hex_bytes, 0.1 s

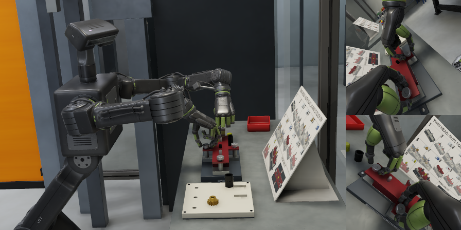R 78 614 1694, 0 100 1, 100 0 0, 26, tips 16 26 124, 24 67 126, 6 67 125, -10 40 65, -22 39 59. L 144 613 1813, -1 100 1, 5 -1 100, 26, tips 15 -27 124, 24 -67 126, 7 -68 125, -10 -40 61, -21 -40 55. Base. Camera 703, -2 28 96, 100 7 0

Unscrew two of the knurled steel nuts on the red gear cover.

8047FD803801801A49BF67FB81A8008007D98008007E38018008008008008008008008008007FF7FEA4EBD48037E97FB8008008008008208007FF8008137FB801812800800800
